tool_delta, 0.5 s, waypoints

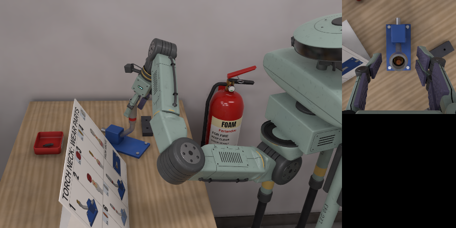R -88 690 1114, -36 92 16, 41 0 91, 62. Base. Camera 863, 3 54 84, 100 -6 0

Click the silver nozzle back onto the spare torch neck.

R506500415500501500514 B500500500
